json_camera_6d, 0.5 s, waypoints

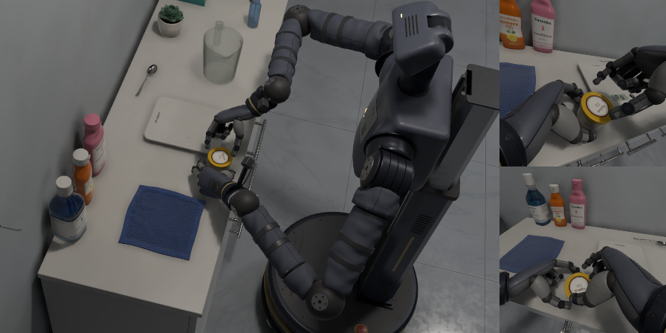R -78 -51 1971, -25 92 30, -96 -28 6, 38, tips 15 11 126, 15 84 127, 7 43 73, -10 41 64, -21 40 58. L -92 5 2005, 9 -26 96, 97 25 -2, 64, tips 14 -5 124, 24 -86 125, 6 -84 126, -10 -42 57, -22 -41 52. Camera 1632, 12 -59 -79
{"right": {"position": [-0.078, -0.051, 1.971], "rotation": [-0.139, 0.277, -0.951, -0.958, -0.281, 0.058], "gripper": 0.038, "thumb": [0.015, 0.011, 0.126], "index": [0.015, 0.084, 0.127], "middle": [0.007, 0.043, 0.073], "ring": [-0.010, 0.041, 0.064], "little": [-0.021, 0.040, 0.058]}, "left": {"position": [-0.092, 0.005, 2.005], "rotation": [0.232, -0.935, -0.270, 0.969, 0.247, -0.023], "gripper": 0.064, "thumb": [0.014, -0.005, 0.124], "index": [0.024, -0.086, 0.125], "middle": [0.006, -0.084, 0.126], "ring": [-0.010, -0.042, 0.057], "little": [-0.022, -0.041, 0.052]}}

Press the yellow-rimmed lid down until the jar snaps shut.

{"right": {"position": [-0.063, -0.114, 1.928], "rotation": [-0.138, 0.277, -0.951, -0.958, -0.279, 0.058], "gripper": 0.072, "thumb": [0.015, -0.012, 0.123], "index": [0.015, 0.105, 0.124], "middle": [0.007, 0.043, 0.074], "ring": [-0.010, 0.041, 0.065], "little": [-0.021, 0.039, 0.060]}, "left": {"position": [-0.100, 0.030, 1.933], "rotation": [0.232, -0.935, -0.269, 0.969, 0.247, -0.022], "gripper": 0.096, "thumb": [0.015, 0.012, 0.123], "index": [0.024, -0.106, 0.124], "middle": [0.006, -0.106, 0.126], "ring": [-0.010, -0.040, 0.063], "little": [-0.022, -0.040, 0.058]}}
